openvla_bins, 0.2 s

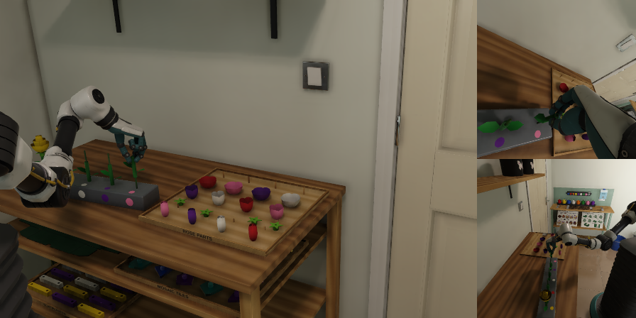R -317 -4 1533, 6 93 36, 83 -24 50, 3, tips 15 37 125, 23 55 126, 6 56 126, -10 41 61, -22 40 55. Base. Camera 693, -5 -93 -37

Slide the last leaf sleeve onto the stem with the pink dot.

129 142 134 127 117 124 0 128 128 128 128 128 128 128 128 128 128 128 128 128 128 128 128 128 128
